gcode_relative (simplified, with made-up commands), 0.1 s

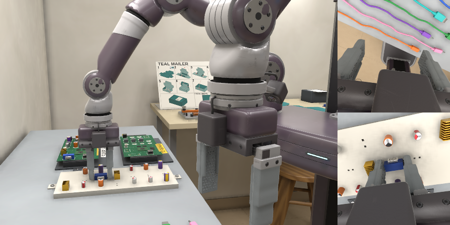R 471 -299 17, 0 1 -100, 96 -29 0, 34. L 430 149 132, 0 0 -100, 0 -100 0, 94. Base. Camera 688 447 319, -47 -86 -19, -88 48 0

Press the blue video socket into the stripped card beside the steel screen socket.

T1 G91 G1 X0.0 Y0.0 Z0.0 A0.0 B0.0 C0.0 S0.0
